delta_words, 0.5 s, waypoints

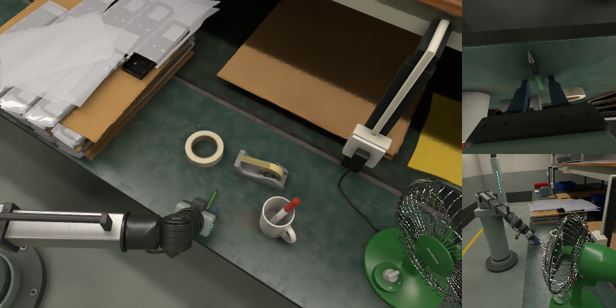R -39 886 341, 24 80 55, -92 0 40, 38. Camera 909, 3 87 50, 100 -3 0

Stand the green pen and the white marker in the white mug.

R left 1 down 3 tipaway 0 close 38
